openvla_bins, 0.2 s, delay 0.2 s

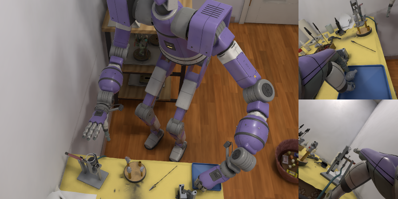R -225 182 1293, -12 99 -5, -9 -7 -99, 96, tips 46 -30 112, 26 142 99, 5 153 102, -17 145 97. L 218 340 1215, -10 53 84, 90 -30 30, 18, tips 15 -23 125, 15 -71 125, 7 -43 74, -10 -40 66. Base. Camera 1827, 0 -65 -76

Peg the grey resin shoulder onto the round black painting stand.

128 128 128 128 128 128 255 128 128 128 128 128 128 128 128 128 128 128 128 128 128 128 128 128 128 17 128 126 128 128 131 128 128 128 128 128 128 128 128 128 128
